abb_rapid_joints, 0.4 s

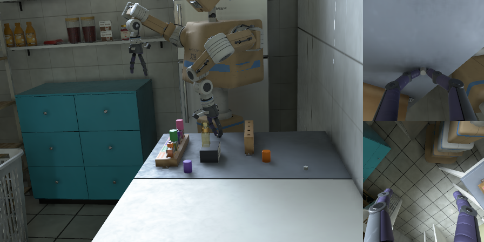R joints 132 42 -104 126 -84 32 82, 308 -270 271, 0 0 -100, 0 100 0, 126, tips 0 -74 146, 0 74 147. L joints 94 24 -126 124 -60 -2 -95, 206 224 17, -25 5 -97, -18 -98 0, 13, tips 0 15 146, 0 -15 147. Torso joints 529. Base. Camera 1321 1584 581, -54 -80 -27, -81 58 -7
T_ROB_R: MoveAbsJ [131.8,42.1,-104.1,126.3,-83.5,32.3,82.5], vmax, fine, tool0;
T_ROB_R: g_MoveTo 126.1;
T_ROB_R: Set_thumb [0.0,-74.4,146.1];
T_ROB_R: Set_index [0.0,73.7,146.7];
T_ROB_L: MoveAbsJ [93.6,24.1,-125.9,124.5,-60.4,-1.9,-95.3], vmax, fine, tool0;
T_ROB_L: g_MoveTo 13.5;
T_ROB_L: Set_thumb [0.0,15.0,146.1];
T_ROB_L: Set_index [0.0,-15.1,146.6];
Set_torso [528.7];
Set_base [0.0,0.0,0.0];

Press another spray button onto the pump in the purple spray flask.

T_ROB_R: MoveAbsJ [131.7,42.0,-104.1,126.2,-83.5,32.3,82.4], vmax, fine, tool0;
T_ROB_R: Set_index [0.0,73.6,146.8];
T_ROB_L: MoveAbsJ [93.5,24.2,-126.0,124.4,-60.4,-2.1,-95.4], vmax, fine, tool0;
T_ROB_L: g_MoveTo 0.0;
T_ROB_L: Set_thumb [0.0,8.5,143.6];
T_ROB_L: Set_index [0.0,-6.2,143.2];
Set_base [0.0,0.1,0.0];
